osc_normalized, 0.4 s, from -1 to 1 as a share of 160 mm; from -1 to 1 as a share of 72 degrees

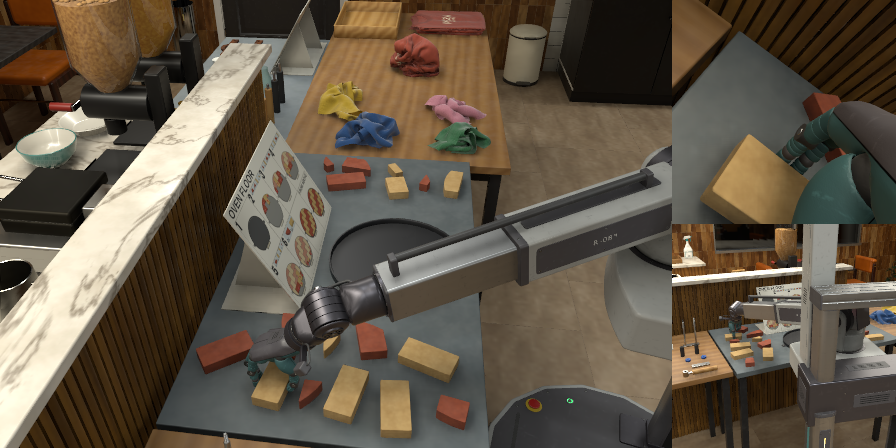R 712 421 823, -1 0 -100, 100 6 -1, 51, tips 15 13 122, 24 78 123, 6 79 122, -9 31 77, -18 32 69. Base. Camera 311 1068 1745, 30 -75 -59, -93 -36 -2

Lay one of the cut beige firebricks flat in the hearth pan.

[0.000, -0.001, 0.250, 0.000, 0.000, 0.000, 0.27, 0.004, 0.060, -0.012, -0.002, -0.059, -0.009, 0.001, -0.053, -0.008, 0.001, -0.005, -0.018, 0.003, -0.010, -0.031, 0.000, 0.000, 0.000]
